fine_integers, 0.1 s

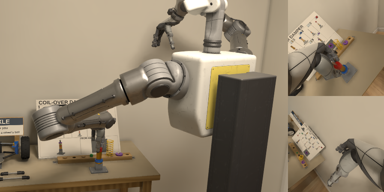R 524 -202 584, 0 0 -100, 100 0 0, 104, tips 9 -10 133, 25 112 135, 7 113 135, -11 113 131. L 551 129 113, -1 0 -100, -75 66 1, 31, tips 15 -27 134, 26 -74 135, 7 -75 135, -11 -43 71. Base. Camera -839 1092 734, 74 -64 -21, -65 -76 6
52419,-20215,58392,-22204,-22203,24,10370,875,-1001,13306,2490,11225,13492,653,11268,13534,-1139,11308,13135,55077,12948,11323,12966,-28506,-125,3147,1469,-2676,13373,2586,-7416,13513,700,-7471,13498,-1066,-4315,7087,0,0,0

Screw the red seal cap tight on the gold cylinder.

52459,-20291,58354,-22203,-22199,34,10370,877,-993,13308,2491,11221,13493,655,11266,13535,-1140,11305,13136,55235,12810,11382,19495,-24636,-74,3123,1481,-2654,13376,2586,-7420,13511,700,-7479,13495,-1069,-4354,7082,17,5,3
